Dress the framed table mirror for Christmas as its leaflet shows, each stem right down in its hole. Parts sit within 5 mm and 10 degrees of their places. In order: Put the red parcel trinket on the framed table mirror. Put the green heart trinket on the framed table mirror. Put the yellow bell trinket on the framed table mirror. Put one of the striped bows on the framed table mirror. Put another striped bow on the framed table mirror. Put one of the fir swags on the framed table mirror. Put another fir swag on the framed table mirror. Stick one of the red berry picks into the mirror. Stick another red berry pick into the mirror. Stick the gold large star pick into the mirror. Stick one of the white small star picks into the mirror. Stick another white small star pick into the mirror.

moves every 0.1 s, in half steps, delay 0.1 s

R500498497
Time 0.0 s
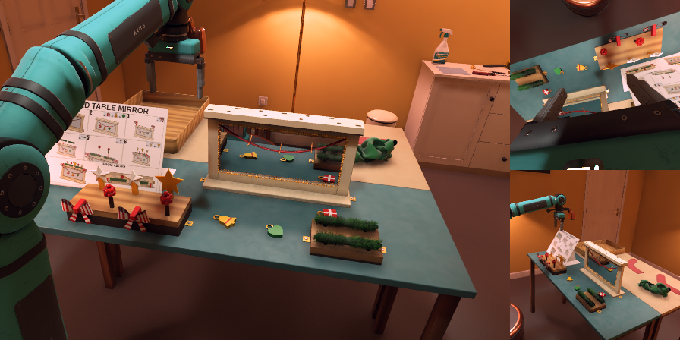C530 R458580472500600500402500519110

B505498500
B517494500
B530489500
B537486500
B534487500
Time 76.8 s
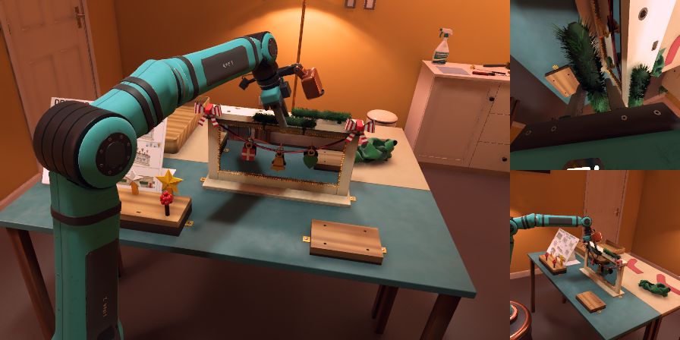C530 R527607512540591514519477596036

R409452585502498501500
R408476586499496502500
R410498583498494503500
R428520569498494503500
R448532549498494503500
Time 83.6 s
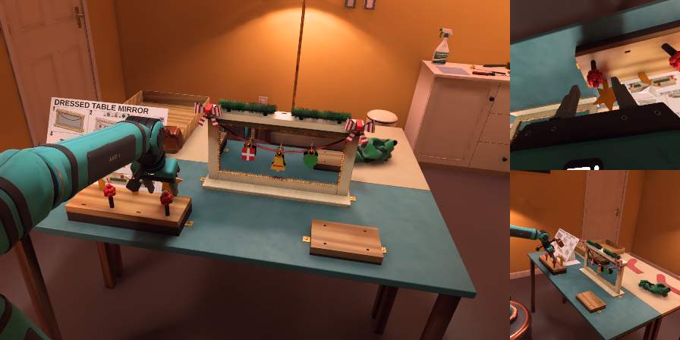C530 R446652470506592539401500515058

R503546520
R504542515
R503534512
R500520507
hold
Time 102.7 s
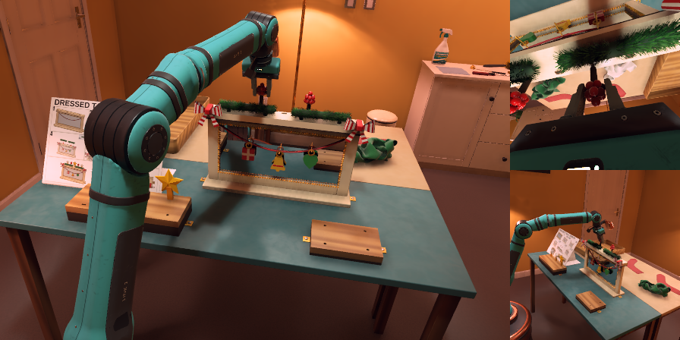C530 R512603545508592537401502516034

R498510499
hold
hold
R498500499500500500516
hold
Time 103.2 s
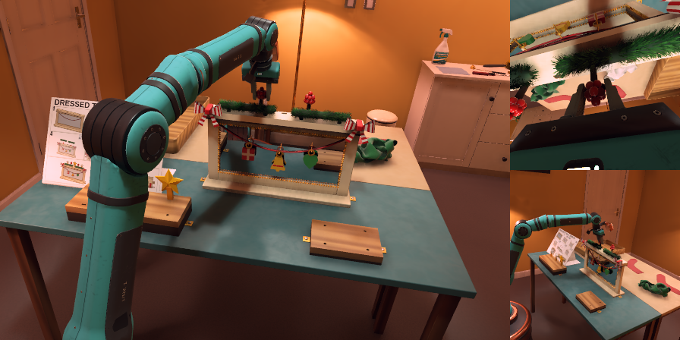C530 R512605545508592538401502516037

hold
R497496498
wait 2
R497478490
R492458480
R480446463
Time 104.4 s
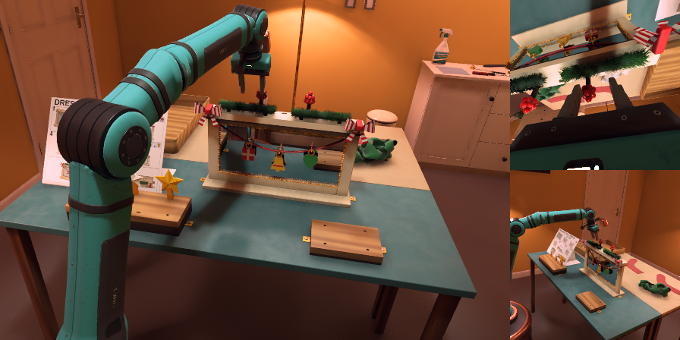C530 R501598531509592537401502517050

R411542421499502502540
R412550427497502500540
R413556430497500500520
R415560433
R415564436
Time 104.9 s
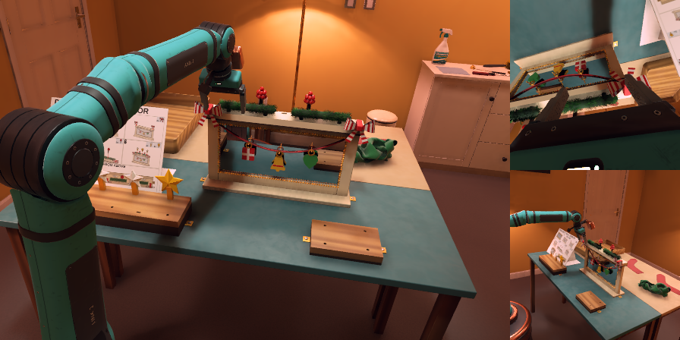C530 R479610513509593536402502518104

R417566437
R417568437
R419570439500498503500
R419572441
R419572444500498503500
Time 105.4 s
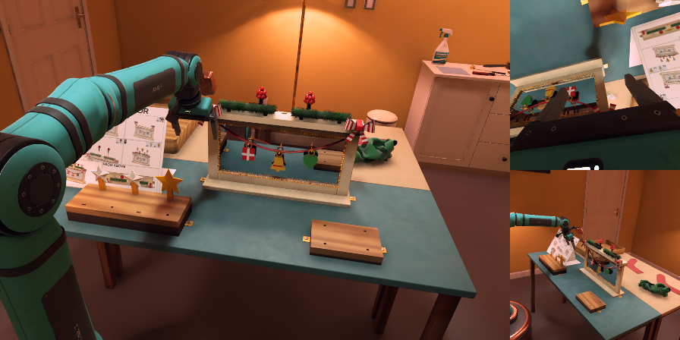C530 R460627499508593536402502517104

R421574445502496501500
R428572450
R445566463503498502500
R462556480
R480534490
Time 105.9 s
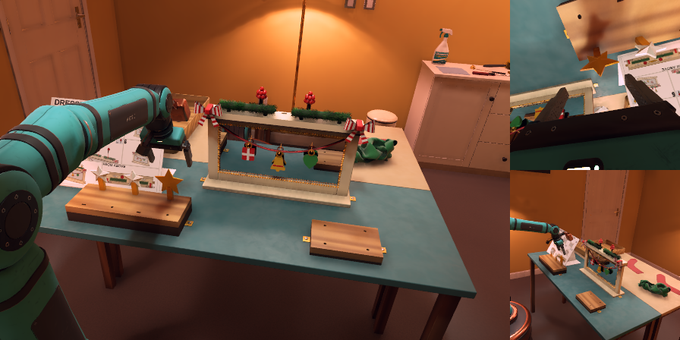C530 R445642491507592538401501516104

R491514496
R498500496500498500500
hold
hold
R501512506
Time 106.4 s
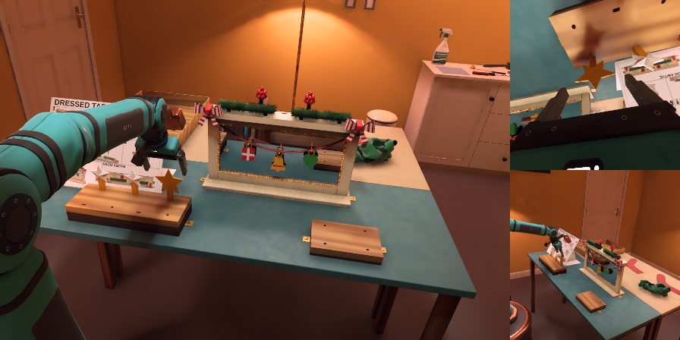C530 R444645490506592538401501515104

R503526512
R504538515
R504538515
R502534511
R502528511
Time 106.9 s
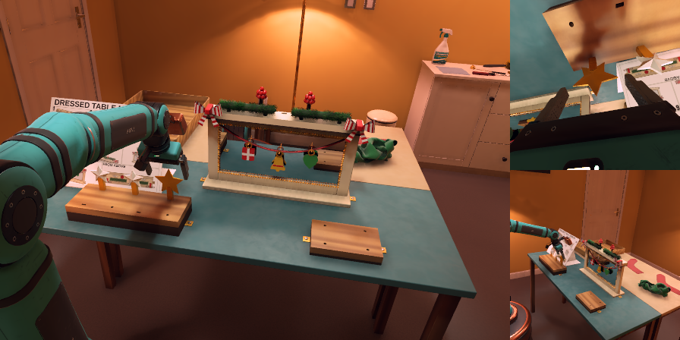C530 R444652493506592538401500515104

R501516506502500501500
hold
hold
R500496497500500500500
R500498500500500500460
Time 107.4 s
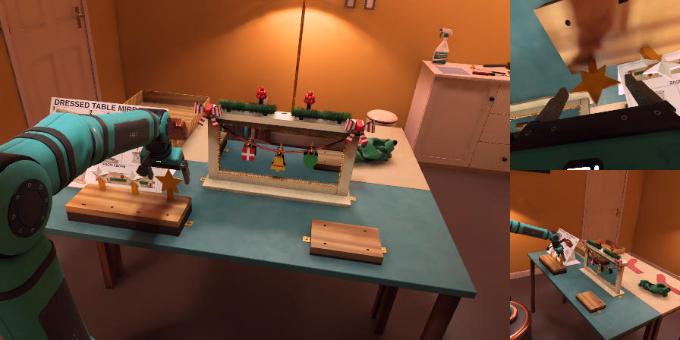C530 R445655494506592538401500515104

R500498500500500500460
R501498498500500500460
R500498497500500500490
R500498497500500500490
R498498499500500500490
hold
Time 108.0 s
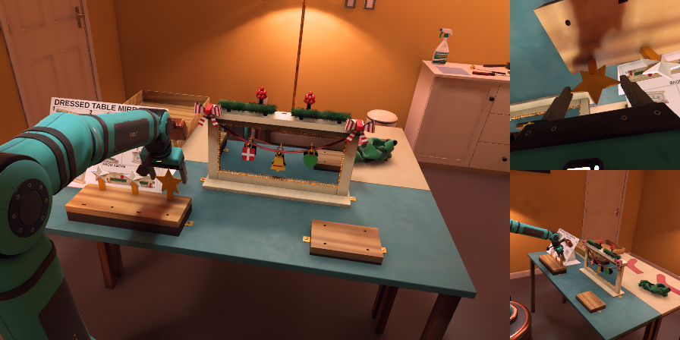C530 R444655494506592538401500515088

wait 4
R501498498
hold
R503498500
hold
R501498498
hold
hold
R500476497
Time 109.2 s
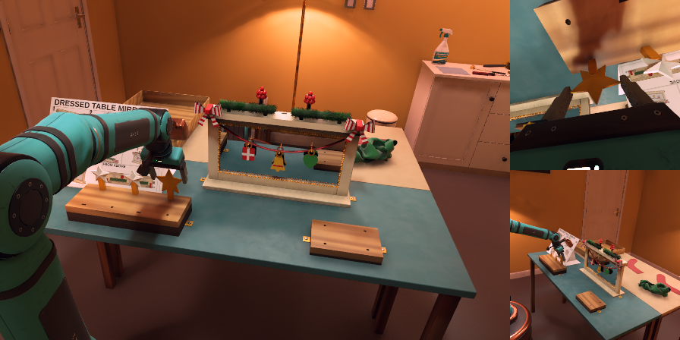C530 R445655494505592538401500515088

R503452500
R512426504
R527416514
R548408525500500497500
R566404535500502497500
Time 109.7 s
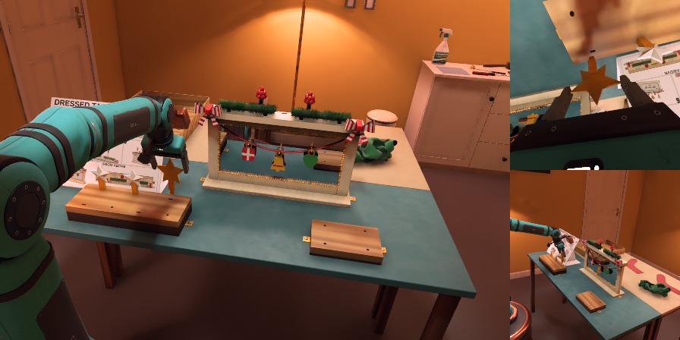C530 R448642496505592538401500515088

R578402539498502496500
R582404540498502496500
R585406539
R588408539501502496500
R590408540501500496500
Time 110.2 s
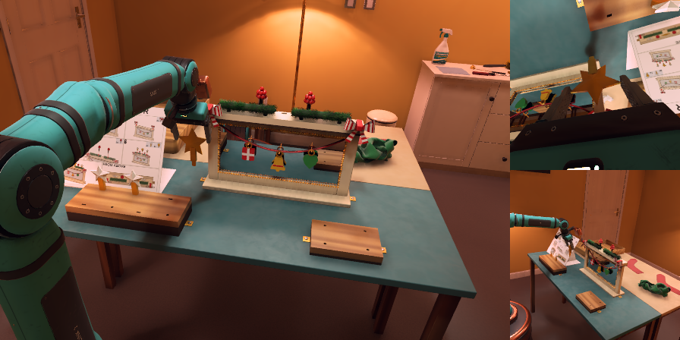C530 R466621505508593536401502516088

R588408539499500494500
R587408540
R588408542501502496500
R590410543
R592412544504502495500
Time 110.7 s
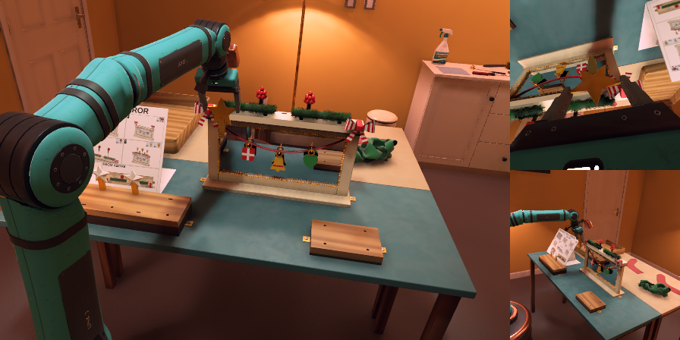C530 R487600515510593536401505516088

R593416545505500494500
R595418546507500493500
R595422549507500493500
R601430551509500494500
R604452558
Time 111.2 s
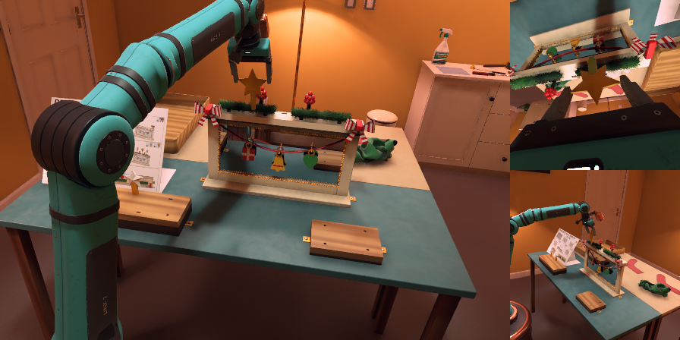C530 R511580527514590540402508516088

R603478562504500501500
R589522564499498509500
R570556560495498514500
R543574546493498513500
R519566528495498511500
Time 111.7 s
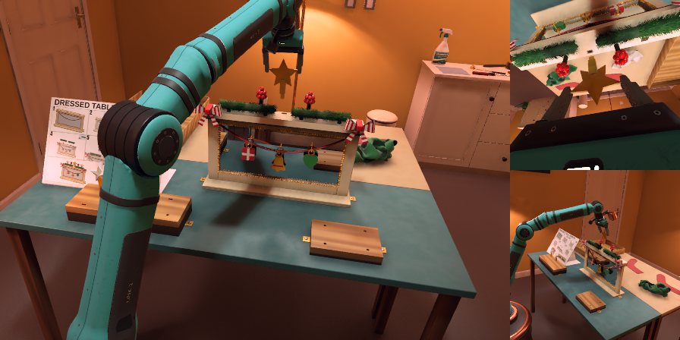C530 R530583539509591540401503515088

R503540510
hold
R498500499
R498498499
hold
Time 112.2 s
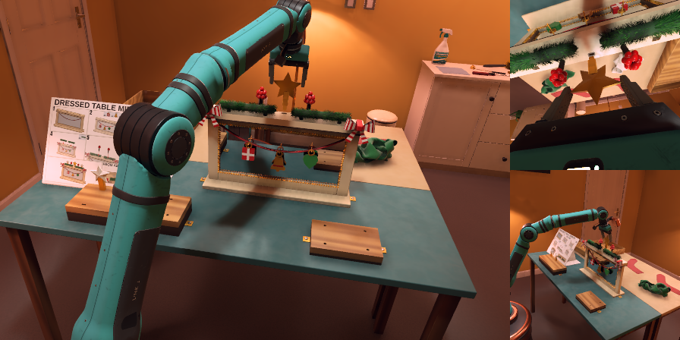C530 R532591542505592538401500515088

hold
hold
R496496499
R494496498
hold
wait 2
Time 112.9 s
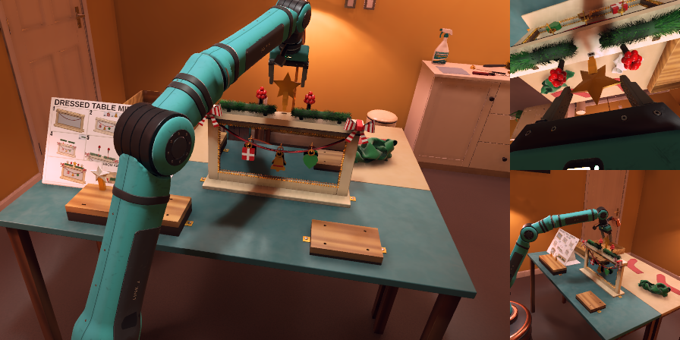C530 R531591542505592538401500515088

R498500499
R498504499498502499500
R497512498
R497516498
R497520498
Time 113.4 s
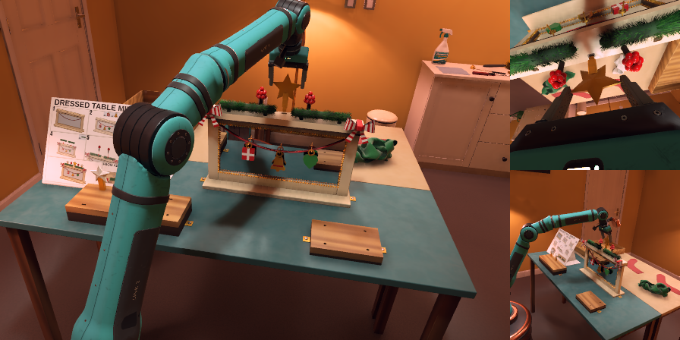C530 R531594542506593537401500515088

R498520499
R497520498
R497516498
R497508498
hold
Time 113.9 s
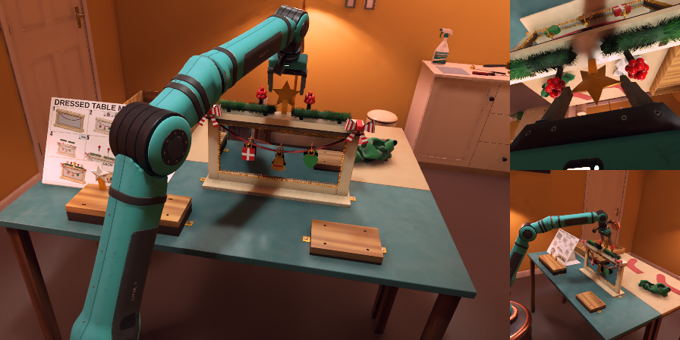C530 R531598542506592538401500516088

hold
R498498499500500500510
R498498499500500500508
hold
hold
